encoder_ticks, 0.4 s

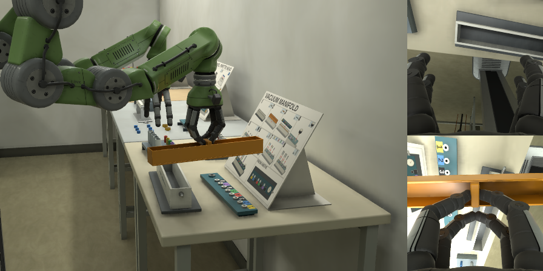R joints -20 -16 84 44 119 148 -45, 474 -53 1044, 0 0 -100, -100 -8 0, 6, tips 18 -10 146, 18 11 146, -18 5 143, -18 -5 143. L joints 1 -43 95 64 110 159 -161, 410 205 1059, 0 0 -100, 0 -100 0, 126, tips 18 74 147, 18 -74 147, -18 -74 147, -18 74 147. Torso joints 816. Base. Camera 17 -1341 1384, 32 92 -23, 94 -33 0
1818,1871,3000,2554,3407,3735,1540,6,18,-10,146,18,11,146,-18,5,143,-18,-5,143,2061,1563,3133,2775,3304,3856,219,126,18,74,147,18,-74,147,-18,-74,147,-18,74,147,816,0,0,2048

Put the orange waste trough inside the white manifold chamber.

1819,1869,3002,2554,3406,3736,1538,0,18,10,135,18,-19,129,-18,-18,130,-18,18,130,2060,1561,3133,2777,3304,3856,220,126,18,74,147,18,-74,147,-18,-74,147,-18,74,147,816,20,108,1958
